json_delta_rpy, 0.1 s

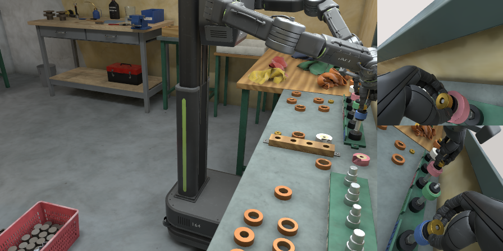R 611 -155 142, 0 -2 -100, 38 93 -2, 18, tips 12 25 104, 20 56 105, 5 55 104, -8 33 53, -18 33 48. L 609 46 139, -1 0 -100, -67 -74 0, 17, tips 13 -25 104, 20 -56 105, 5 -54 104, -8 -34 53, -18 -33 48. Base. Camera 442 -1351 563, -35 83 -43, 92 39 0

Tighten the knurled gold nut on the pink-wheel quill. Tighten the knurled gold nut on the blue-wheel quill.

{"right": {"position": {"x": -0.7, "y": 0.1, "z": 0.0}, "rotation": {"roll": -0.1, "pitch": 0.2, "yaw": -8.6}, "grip": 0.04, "thumb": {"thumb_x": 0.1, "thumb_y": 1.8, "thumb_z": -1.1}, "index": {"index_x": -0.5, "index_y": -1.0, "index_z": -0.5}, "ring": {"ring_x": 0.0, "ring_y": 0.0, "ring_z": -1.4}, "little": {"little_x": 0.5, "little_y": 1.0, "little_z": -1.4}}, "left": {"position": {"x": 0.2, "y": -0.1, "z": 0.6}, "rotation": {"roll": 0.0, "pitch": -0.1, "yaw": -9.7}, "grip": 0.03, "little": {"little_x": 0.5, "little_y": 0.0, "little_z": -1.4}}}
